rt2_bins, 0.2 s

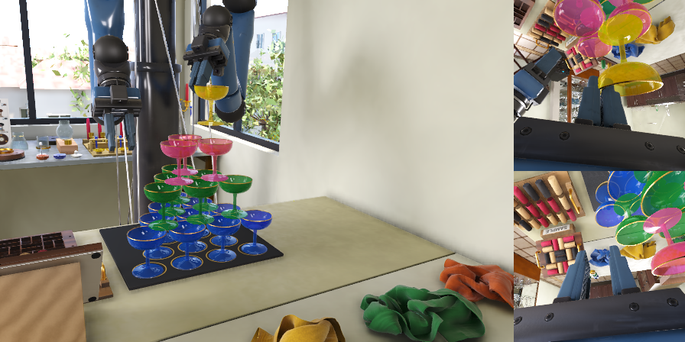R 433 -288 911, 54 -8 -84, 13 99 -1, 28. L 430 -112 1034, 50 -49 -71, 81 55 19, 7. Base. Camera 1281 -541 1070, -79 56 -24, 57 82 4

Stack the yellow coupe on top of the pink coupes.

0 127 123 123 130 128 125 179 132 107 130 129 127 107 255 128 128 128
